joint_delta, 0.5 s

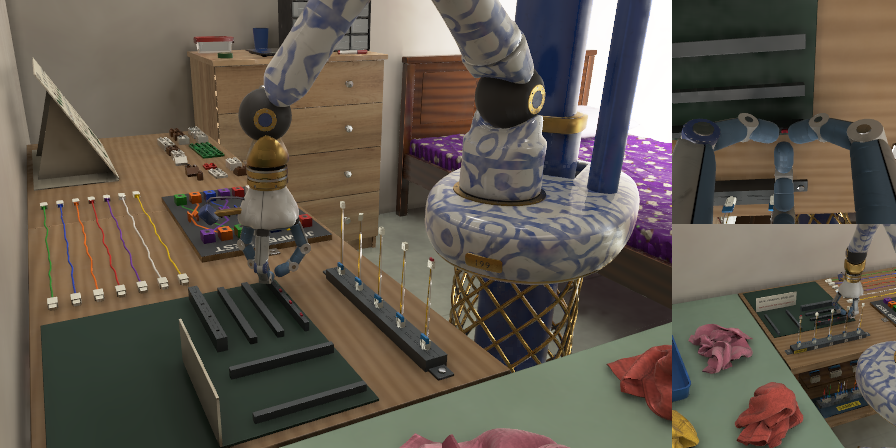R joints 17 37 -20 113 22 34 104, 416 -235 21, 0 0 -100, -91 -42 0, 11, tips 0 -14 133, 12 7 132, -12 7 133. Torso joints 480. Camera 1073 298 430, -79 -50 -36, -54 84 1

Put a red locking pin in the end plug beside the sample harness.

R506505509499496494479501t500500500i500500501m500500500
